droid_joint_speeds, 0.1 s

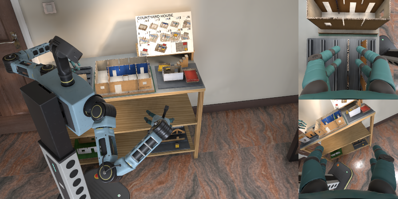R joints -44 36 81 127 -59 93 -116, 282 -395 271, 57 62 -54, 55 -78 -32, 112, tips 19 -66 131, 19 66 131, -19 66 131, -19 -66 131. L joints 86 114 -89 115 -72 67 -132, 362 458 161, 34 -29 -90, -64 -77 1, 36, tips 19 26 131, 19 -26 131, -19 -26 131, -19 26 131. Torso joints 678. Base. Camera -486 -1118 1307, 53 54 -65, 69 -72 -4

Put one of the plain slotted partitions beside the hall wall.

[0.00, 0.00, 0.00, 0.00, 0.00, 0.00, 0.00, 0.00, 0.000, 0.000, 0.000, 0.000, 0.000, 0.000, 0.000, 0.000, 0.000, 0.000, 0.000, 0.000, -0.09, -0.02, -0.17, 0.02, -0.11, -0.24, -0.03, 0.75, 0.000, -0.020, 0.000, 0.000, 0.025, 0.000, 0.000, 0.026, 0.000, 0.000, -0.021, 0.000, 0.000, 0.000, 0.000, 0.00]
